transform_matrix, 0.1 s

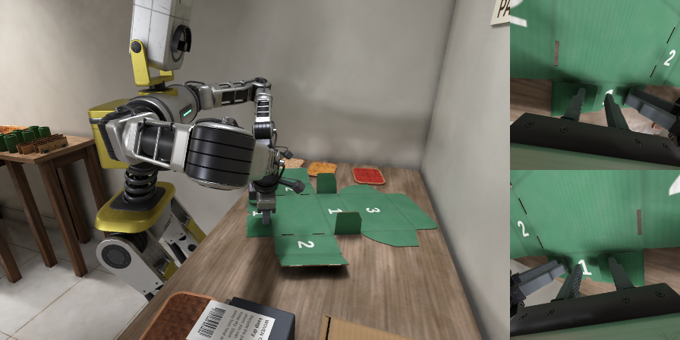R 328 -64 35, -2 41 -91, 5 -91 -41, 49. L 320 36 33, 2 -41 -91, 5 -91 41, 36. Base. Camera 351 -780 465, -7 92 -38, 100 6 -3
right matrix: 0.998 0.054 -0.022 0.328 0.058 -0.910 0.411 -0.064 0.002 -0.412 -0.911 0.035; gripper: 0.049
left matrix: 0.998 0.055 0.022 0.320 0.059 -0.910 -0.410 0.036 -0.002 0.410 -0.912 0.033; gripper: 0.036
base: 0.000 0.000 0.000

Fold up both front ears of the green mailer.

right matrix: 0.998 0.054 -0.020 0.342 0.057 -0.953 0.296 -0.089 -0.003 -0.297 -0.955 0.064; gripper: 0.065
left matrix: 0.998 0.055 0.020 0.314 0.059 -0.948 -0.312 0.057 0.001 0.313 -0.950 0.060; gripper: 0.037
